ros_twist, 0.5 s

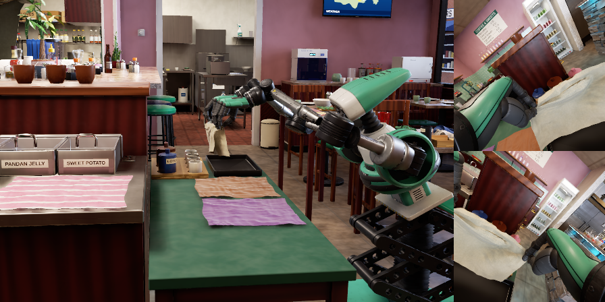R 733 -242 171, 42 8 -90, 91 -1 42, 0, tips 11 49 117, 20 40 121, 4 62 123, -12 47 122, -28 86 110. L 742 -40 181, 43 -5 -90, -90 -1 -43, 0, tips 16 -33 123, 21 -46 124, 3 -44 124, -13 -47 122, -28 -49 109. Base. Camera 989 1808 432, -15 -97 -18, -99 15 2

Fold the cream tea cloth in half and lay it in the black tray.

right_twist: {linear: {x: 0.006, y: -0.009, z: -0.037}, angular: {x: 0.00, y: 0.00, z: -0.01}}
right_gripper: {position: 0.000}
right_thumb: {thumb_x: 0.000, thumb_y: 0.000, thumb_z: 0.000}
right_index: {index_x: 0.000, index_y: 0.000, index_z: 0.000}
right_middle: {middle_x: 0.000, middle_y: 0.000, middle_z: 0.000}
right_ring: {ring_x: 0.000, ring_y: 0.000, ring_z: 0.000}
right_little: {little_x: 0.000, little_y: 0.000, little_z: 0.000}
left_twist: {linear: {x: 0.007, y: -0.009, z: -0.041}, angular: {x: 0.00, y: 0.00, z: -0.02}}
left_gripper: {position: 0.000}
left_thumb: {thumb_x: 0.000, thumb_y: 0.000, thumb_z: 0.000}
left_index: {index_x: 0.000, index_y: 0.000, index_z: 0.000}
left_middle: {middle_x: 0.000, middle_y: 0.000, middle_z: 0.000}
left_ring: {ring_x: 0.000, ring_y: 0.000, ring_z: 0.000}
left_little: {little_x: 0.000, little_y: 0.000, little_z: 0.000}
cmd_vel: {linear: {x: 0.000, y: 0.000}, angular: {z: 0.000}}
